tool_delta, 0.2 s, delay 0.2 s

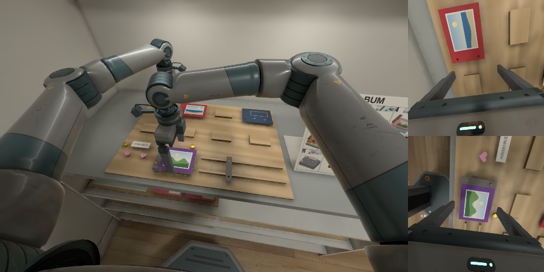R -103 454 335, -1 100 1, 16 -1 99, 128. L -170 467 659, 0 100 -1, -15 -1 -99, 128. Base. Head 9 47. Camera 529, 0 73 68, 100 0 0

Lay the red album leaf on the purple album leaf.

R366498506501499500500 L544480500501500500500 B500500500
